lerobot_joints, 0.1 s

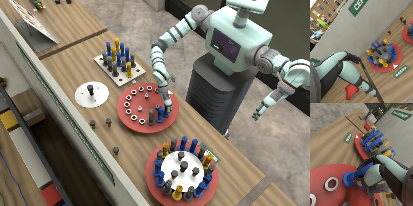R joints 54 25 -45 88 86 -80 9, 487 15 123, 0 0 -100, 35 94 0, 19, tips 13 23 104, 20 54 105, 5 54 105. L joints -5 102 47 109 133 -107 60, 360 421 459, 0 0 -100, -100 0 0, 81, tips 13 10 103, 18 -89 104, 3 -90 105. Torso joints 339. Base. Camera 1099 582 1291, -40 -44 -80, -78 63 4
{"right_j1.pos": 54.1, "right_j2.pos": 25.0, "right_j3.pos": -45.4, "right_j4.pos": 87.8, "right_j5.pos": 85.8, "right_j6.pos": -79.8, "right_j7.pos": 9.4, "right_grip.pos": 23, "right_thumb_x.pos": 12.6, "right_thumb_y.pos": 22.8, "right_thumb_z.pos": 104.4, "right_index_x.pos": 20.1, "right_index_y.pos": 54.3, "right_index_z.pos": 104.9, "right_middle_x.pos": 5.4, "right_middle_y.pos": 54.3, "right_middle_z.pos": 104.5, "left_j1.pos": -5.3, "left_j2.pos": 101.7, "left_j3.pos": 46.7, "left_j4.pos": 108.9, "left_j5.pos": 133.3, "left_j6.pos": -107.0, "left_j7.pos": 60.0, "left_grip.pos": 100, "left_thumb_x.pos": 12.7, "left_thumb_y.pos": 10.3, "left_thumb_z.pos": 103.3, "left_index_x.pos": 17.8, "left_index_y.pos": -89.0, "left_index_z.pos": 104.3, "left_middle_x.pos": 3.4, "left_middle_y.pos": -89.5, "left_middle_z.pos": 105.2, "t1.pos": 338.7, "forward.pos": 0.0, "left.pos": 0.0, "turn_left.pos": 0.0}

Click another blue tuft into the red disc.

{"right_j1.pos": 54.0, "right_j2.pos": 24.8, "right_j3.pos": -45.6, "right_j4.pos": 87.6, "right_j5.pos": 85.7, "right_j6.pos": -79.6, "right_j7.pos": 9.3, "right_grip.pos": 26, "right_thumb_x.pos": 12.6, "right_thumb_y.pos": 21.8, "right_thumb_z.pos": 104.4, "right_index_x.pos": 20.1, "right_index_y.pos": 56.4, "right_index_z.pos": 104.9, "right_middle_x.pos": 6.4, "right_middle_y.pos": 56.3, "right_middle_z.pos": 104.5, "left_j1.pos": -5.3, "left_j2.pos": 101.7, "left_j3.pos": 46.6, "left_j4.pos": 108.9, "left_j5.pos": 133.2, "left_j6.pos": -106.9, "left_j7.pos": 59.9, "left_grip.pos": 100, "left_thumb_x.pos": 12.7, "left_thumb_y.pos": 10.3, "left_thumb_z.pos": 103.3, "left_index_x.pos": 17.8, "left_index_y.pos": -89.0, "left_index_z.pos": 104.3, "left_middle_x.pos": 3.4, "left_middle_y.pos": -89.5, "left_middle_z.pos": 105.2, "t1.pos": 338.8, "forward.pos": 0.1, "left.pos": -0.1, "turn_left.pos": 0.0}
